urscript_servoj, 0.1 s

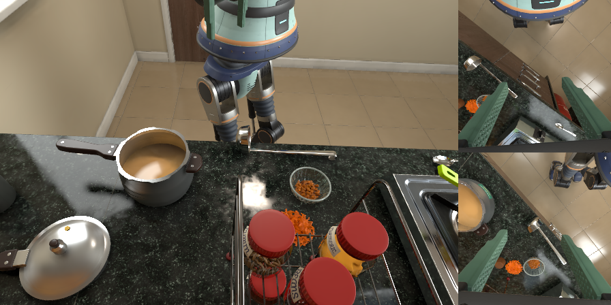R joints 33 124 0 126 -44 98 -148, 228 -345 1200, 1 2 -100, 3 100 2, 80. L joints 137 5 -88 87 -43 97 -94, 282 -41 1258, 0 0 -100, 0 100 0, 80. Torso joints 392. Camera 660 -771 1480, -44 47 -76, 70 72 4
servoj([0.5709, 2.1653, 0.0056, 2.2030, -0.7692, 1.7186, -2.5840]) # right
rq_move(0) # right
servoj([2.3931, 0.0899, -1.5298, 1.5252, -0.7528, 1.6960, -1.6327]) # left
rq_move(0) # left
set_torso([0.392])

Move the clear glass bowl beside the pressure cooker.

servoj([0.5914, 2.1237, -0.0271, 2.1856, -0.8001, 1.7231, -2.4889]) # right
servoj([2.3933, 0.0897, -1.5293, 1.5232, -0.7522, 1.6977, -1.6334]) # left
